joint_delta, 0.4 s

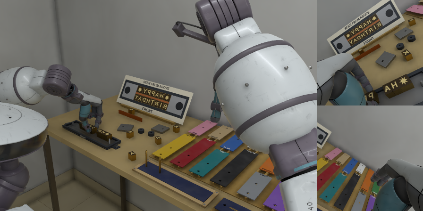R joints 163 62 -62 109 -88 110 -133, 651 -320 287, 0 0 -100, 100 0 0, 119, tips 21 -14 152, 30 130 154, 6 130 155. L joints 148 69 -76 133 73 -93 68, 677 265 32, 3 2 -100, -99 -12 -3, 10, tips 22 -36 153, 23 -79 154, 9 -55 82. Torso joints 80. Base. Camera 25 -616 562, 71 59 -38, 64 -77 1

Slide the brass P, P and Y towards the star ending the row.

L508494509492511488494505t500503500i499497500m500500502 B500500500
